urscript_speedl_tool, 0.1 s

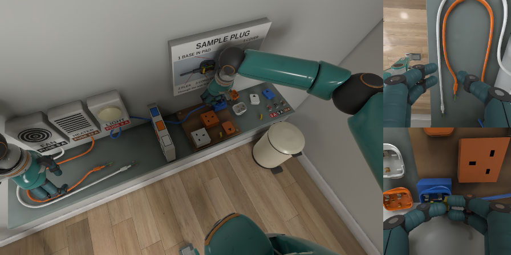R 117 580 440, -4 99 16, -90 3 -43, 1, tips 0 -10 129, 12 8 131, -12 8 131. L -346 545 119, 0 100 0, -40 0 92, 30, tips 0 24 146, 12 -23 147, -12 -23 147. Base. Camera 633, 4 88 48, 100 -5 0

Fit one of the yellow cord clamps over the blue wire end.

speedl(in_tool([-0.004, 0.000, 0.000, 0.09, 0.02, -0.02]), a=5) # right
rq_move(255) # right
set_thumb([0.000, 0.000, 0.000]) # right
set_index([0.000, 0.000, 0.000]) # right
set_middle([0.000, 0.000, 0.000]) # right
speedl(in_tool([0.000, 0.000, 0.000, 0.00, 0.00, 0.00]), a=5) # left
rq_move(194) # left
set_thumb([0.000, 0.000, 0.000]) # left
set_index([0.000, 0.000, 0.000]) # left
set_middle([0.000, 0.000, 0.000]) # left
set_base([0.000, 0.000, 0.00])
